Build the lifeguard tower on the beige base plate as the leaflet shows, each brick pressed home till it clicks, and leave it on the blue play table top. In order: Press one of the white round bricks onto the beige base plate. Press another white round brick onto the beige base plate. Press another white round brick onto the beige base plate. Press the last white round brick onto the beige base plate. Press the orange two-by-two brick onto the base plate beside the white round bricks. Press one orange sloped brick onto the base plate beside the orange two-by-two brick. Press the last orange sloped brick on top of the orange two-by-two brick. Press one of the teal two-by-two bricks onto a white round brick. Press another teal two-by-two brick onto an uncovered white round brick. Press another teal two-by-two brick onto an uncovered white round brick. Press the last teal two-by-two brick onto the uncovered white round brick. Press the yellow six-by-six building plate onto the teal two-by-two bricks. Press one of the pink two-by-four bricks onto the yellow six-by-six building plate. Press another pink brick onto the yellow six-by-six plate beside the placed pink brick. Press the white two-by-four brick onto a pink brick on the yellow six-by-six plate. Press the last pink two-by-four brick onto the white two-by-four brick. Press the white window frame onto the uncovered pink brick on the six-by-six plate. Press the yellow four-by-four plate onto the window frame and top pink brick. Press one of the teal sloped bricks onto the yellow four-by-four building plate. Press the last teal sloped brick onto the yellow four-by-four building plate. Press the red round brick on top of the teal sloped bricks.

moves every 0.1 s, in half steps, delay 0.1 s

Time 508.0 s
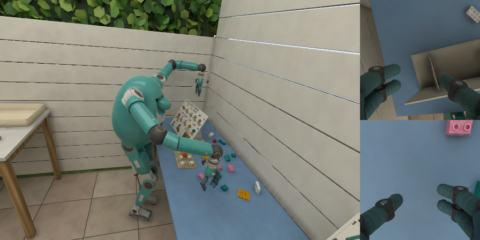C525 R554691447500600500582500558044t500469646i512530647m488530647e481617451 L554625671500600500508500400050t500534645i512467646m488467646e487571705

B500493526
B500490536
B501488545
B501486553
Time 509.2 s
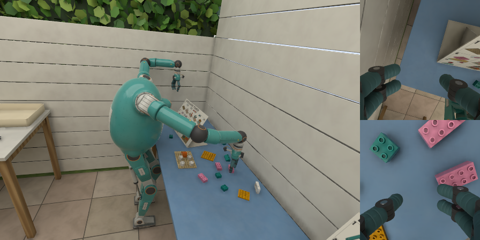C525 R602691494500600500546500589044t500469646i512530647m488530647e535617464 L497625692500600500554500416050t500534645i512467646m488467646e422571692

B502479576
B501480571
B501482566
B501484559
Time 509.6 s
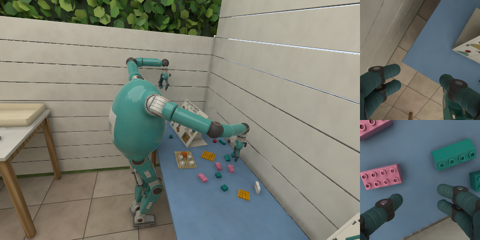C525 R615691524500600500524500597044t500469646i512530647m488530647e557617479 L468625692500600500571500430050t500534645i512467646m488467646e396571675

B501487551
B500489543
B500491533
B500494522
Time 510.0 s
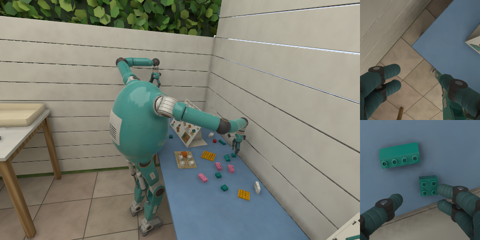C525 R620691545500600500509500600044t500469646i512530647m488530647e570617492 L449625689500600500582500442050t500534645i512467646m488467646e380571660

B500497512
hold
hold
hold
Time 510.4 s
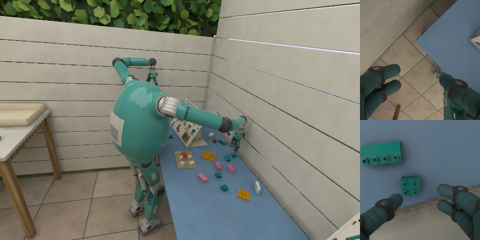C525 R621691551500600500504500600044t500469646i512530647m488530647e573617496 L443625687500600500584500446050t500534645i512467646m488467646e376571655

hold
R499510484500502500500
R499520470
R497534475500502500500
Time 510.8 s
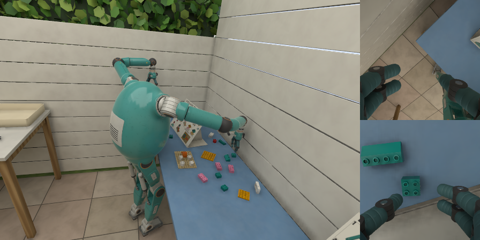C525 R621692550500600500505500600044t500469646i512530647m488530647e573617495 L443625687500600500584500446050t500534645i512467646m488467646e376571655

R499542491
R500542500
R501534502t500505500i500495500m500495500
R500520500m500494500
